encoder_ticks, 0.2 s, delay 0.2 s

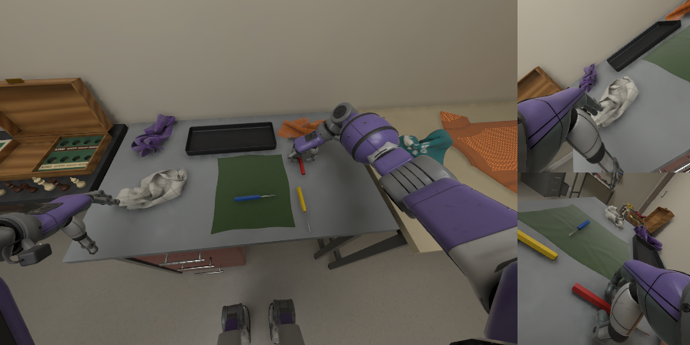R joints 70 27 -39 47 83 -80 -88, 554 -208 807, -1 0 -100, 5 100 0, 17, tips 17 25 106, 17 69 108, 6 44 74, -10 41 66. L joints -20 45 37 139 48 -69 16, 315 359 925, 0 0 -100, -100 0 0, 96, tips 15 12 123, 21 -106 124, 4 -106 125, -13 -107 122. Torso joints 464. Base. Head -5 55. Camera 143 -6 1341, 57 -5 -82, -9 -100 0
2847,2358,1605,2580,2990,1140,1050,17,17,25,106,17,69,108,6,44,74,-10,41,66,1820,2559,2469,3633,2598,1263,2231,96,15,12,123,21,-106,124,4,-106,125,-13,-107,122,464,0,0,2048,1992,2673

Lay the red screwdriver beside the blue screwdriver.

2851,2340,1604,2532,2987,1153,1016,17,17,24,106,17,69,108,6,44,74,-10,41,65,1820,2560,2468,3633,2598,1263,2231,96,15,12,123,21,-106,124,4,-106,125,-13,-107,122,464,0,0,2048,1992,2673
